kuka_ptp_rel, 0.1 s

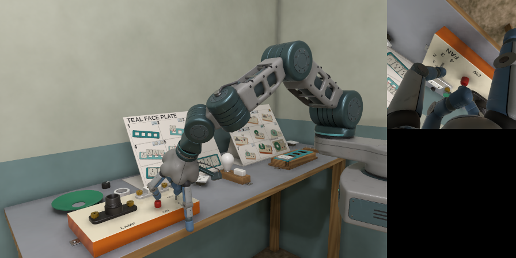R joints 16 -86 53 77 45 37 -34, 574 325 77, 55 -15 -82, 31 95 4, 42, tips 0 -28 157, 124 0 138, 0 33 157, 24 0 98. Torso joints 590. Base. Camera 66 861 374, 60 -78 -15, -79 -61 -2

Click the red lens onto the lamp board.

PTP_REL {A1 -0.04, A2 0.07, A3 0.26, A4 -0.05, A5 -0.12, A6 -0.15, A7 0.17}
GRIP(42.4)
